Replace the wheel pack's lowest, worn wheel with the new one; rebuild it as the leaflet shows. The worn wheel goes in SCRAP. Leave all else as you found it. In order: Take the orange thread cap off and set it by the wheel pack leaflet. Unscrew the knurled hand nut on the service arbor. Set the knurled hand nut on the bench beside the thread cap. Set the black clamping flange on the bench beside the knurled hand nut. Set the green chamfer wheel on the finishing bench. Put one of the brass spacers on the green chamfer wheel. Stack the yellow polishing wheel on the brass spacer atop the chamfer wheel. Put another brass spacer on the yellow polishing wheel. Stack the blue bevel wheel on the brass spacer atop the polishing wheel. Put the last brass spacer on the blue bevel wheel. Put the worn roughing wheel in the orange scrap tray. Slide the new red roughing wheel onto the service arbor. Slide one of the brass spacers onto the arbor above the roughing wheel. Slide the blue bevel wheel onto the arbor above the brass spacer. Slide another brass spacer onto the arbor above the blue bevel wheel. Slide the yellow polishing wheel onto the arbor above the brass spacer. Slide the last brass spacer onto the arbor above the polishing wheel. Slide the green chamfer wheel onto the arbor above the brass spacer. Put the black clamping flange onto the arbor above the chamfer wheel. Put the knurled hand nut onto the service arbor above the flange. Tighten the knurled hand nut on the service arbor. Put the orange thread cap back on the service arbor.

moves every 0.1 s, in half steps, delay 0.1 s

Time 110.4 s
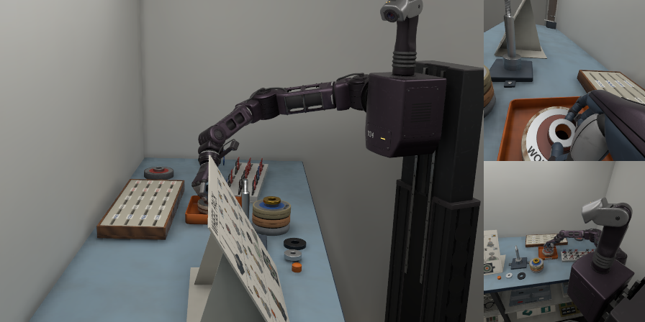C516 R486645647538588472439501421019t515517591i515560592m505538553r491536547l482535543e524588728

R503510499t500504499i500496499
R503502499t500499500i500501500
Rt500497500i501503500
R504494500t498495500i500505500
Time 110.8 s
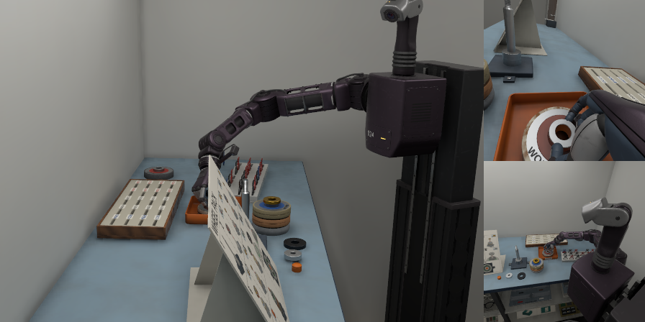C516 R486646647538588472439501421022t515515591i515562592m505538553r491536547l482535543e523588727

Rt499492499i499509499m500499504r500498502l500498502
Rt499495499i499506499m500500505r500499502l500499502
Rt499498499i499503499m500500505r500498505l500498504
Rm500500505r500500504
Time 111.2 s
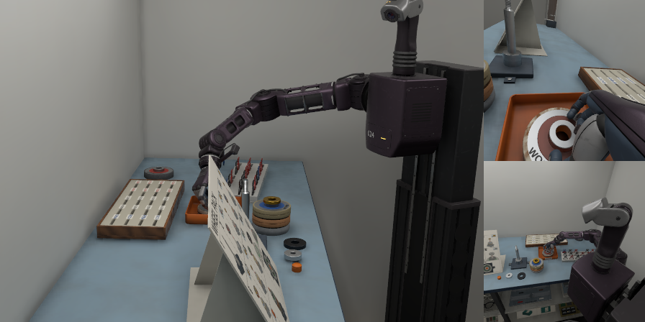C516 R486646647538588472439501421031t513510591i513569591m505537558r492534551l482533546e523588727

Rm500500504r500500503l500500501
R503490499m500499504r500500502l501500501
R503478499l501500501
R500454500m500500501r500500502
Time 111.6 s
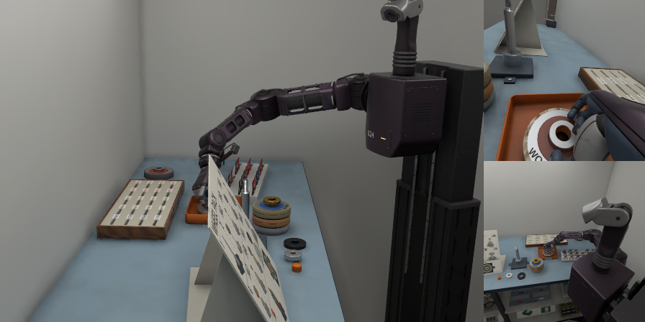C516 R486644647538588472439501421030t512510591i513569591m505536562r492534553l482533548e523587728

R502428501l500500501
R498408510500504500500l500500501
R490400526500512500500r500500501l500500501e504440535
R475410548500522500500l500500501e511442547
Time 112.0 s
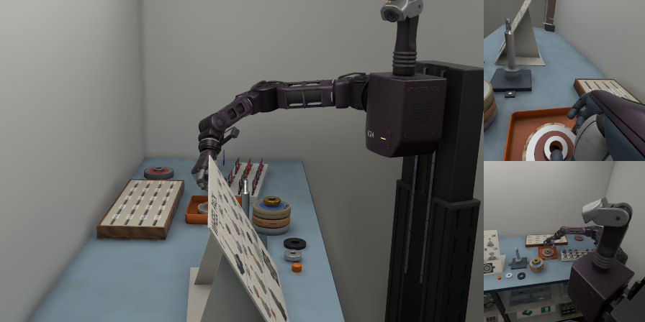C516 R484627650536588470435501424030t512510591i513569591m505537562r492534555l482533549e523579732

R464434572500530500500l500500501e518456557
R458462586500536500500e523472559
R453482591500538500500e526482558
R454494589500540500500
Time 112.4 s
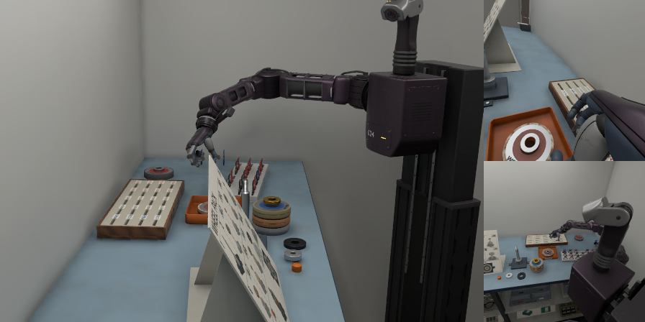C516 R476620666528588462419501441030t512510591i513569591m505537562r492534555l482533550e527572743

R453498591500540500500
R453498591500540500500
R453498591500540500500
R454498589502540501500t501501500i500499500
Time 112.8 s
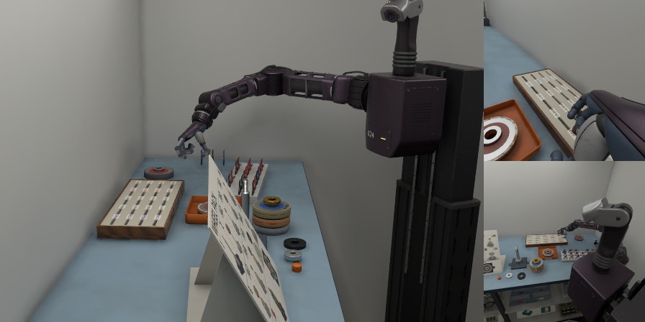C516 R466620684518588456406501465030t512510591i513569591m505537562r492534555l482533550e532571751

R453498591502540501500e517490525
R454498589500540500500
R453498591500542500500
R454500589500540500500
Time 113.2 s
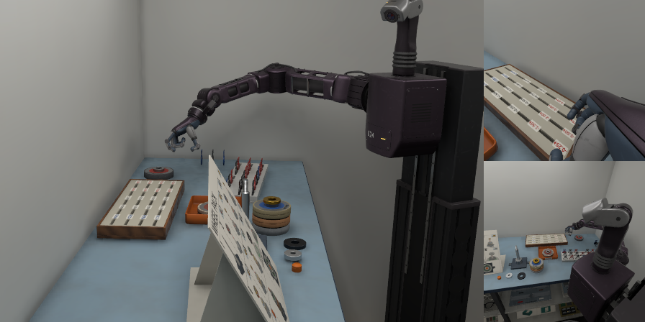C516 R457620699507588453401501487029t513511591i513568591m505537562r492534555l482533550e535570756

R453500591502540501500
R454498589502540501500
R454498589502542501500e500496500
R455500587500540500500e493498492
